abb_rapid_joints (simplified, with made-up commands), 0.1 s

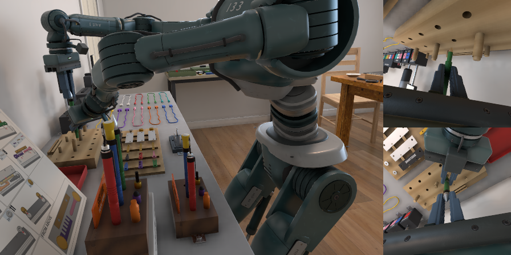R joints 94 34 -88 73 -88 96 -122, 561 -218 203, 0 -1 -100, 34 94 -1, 11. L joints 83 -6 -109 70 -145 31 -110, 556 -216 99, 57 -59 -57, 72 70 0, 12. Torso joints 386. Base. Camera 320 699 354, -14 -94 -30, -99 16 -5
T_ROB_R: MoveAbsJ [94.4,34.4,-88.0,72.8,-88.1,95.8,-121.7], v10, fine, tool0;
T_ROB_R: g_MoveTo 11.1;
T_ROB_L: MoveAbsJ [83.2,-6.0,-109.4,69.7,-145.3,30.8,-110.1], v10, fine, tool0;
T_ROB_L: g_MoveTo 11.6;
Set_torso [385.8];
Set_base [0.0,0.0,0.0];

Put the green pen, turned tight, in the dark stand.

T_ROB_R: MoveAbsJ [94.4,34.2,-87.9,72.7,-87.9,95.9,-94.2], v10, fine, tool0;
T_ROB_R: g_MoveTo 0.1;
T_ROB_L: MoveAbsJ [83.4,-6.1,-109.5,69.5,-144.4,30.6,-110.3], v10, fine, tool0;
T_ROB_L: g_MoveTo 0.0;
Set_base [-0.1,0.1,0.0];
